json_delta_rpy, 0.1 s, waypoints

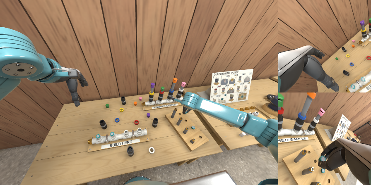R 441 -394 172, 0 0 -100, 49 -87 0, 17, tips 15 31 124, 21 63 126, 4 63 125. L 441 172 439, 0 0 -100, -100 0 0, 96, tips 15 12 123, 21 -106 124, 4 -106 125. Base. Camera 122 -14 701, 72 -13 -68, -17 -98 0

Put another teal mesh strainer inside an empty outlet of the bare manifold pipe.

{"right": {"position": {"x": -5.6, "y": 76.7, "z": 19.3}, "rotation": {"roll": 0.0, "pitch": 0.2, "yaw": 7.9}, "grip": 0.03, "thumb": {"thumb_x": 0.5, "thumb_y": 10.9, "thumb_z": -2.9}, "index": {"index_x": -0.6, "index_y": -7.7, "index_z": -2.1}, "middle": {"middle_x": 0.2, "middle_y": -2.9, "middle_z": -1.0}}, "left": {"position": {"x": 0.3, "y": 0.0, "z": 0.5}}, "base": {"forward": -0.5, "left": 0.0, "turn_left": 0.0}}
